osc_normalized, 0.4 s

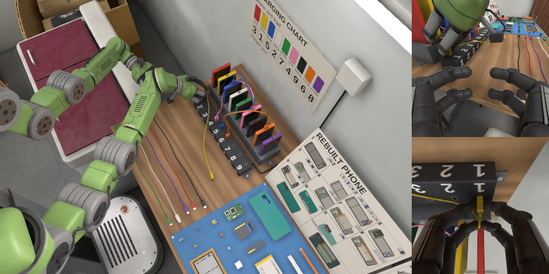R 686 197 65, 66 -1 -75, 0 100 -1, 7, tips 18 -12 146, 18 11 145, -18 7 145, -18 -8 145. L 551 276 61, 33 -90 -28, -94 -34 0, 24, tips 18 20 131, 18 -20 131, -18 -19 130, -18 20 130. Base. Camera 366 -433 1172, 19 37 -91, 87 -49 -2

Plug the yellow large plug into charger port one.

[-0.018, -0.005, 0.064, 0.005, 0.003, 0.000, 0.71, -0.002, -0.003, 0.004, 0.000, 0.004, 0.004, 0.000, 0.007, 0.003, 0.000, -0.013, 0.000, -0.005, 0.062, 0.158, 0.002, 0.005, 0.033, 0.62, 0.000, 0.000, 0.000, 0.000, 0.000, 0.000, 0.000, 0.000, 0.000, 0.000, 0.000, 0.000, 0.000, 0.000, 0.000]
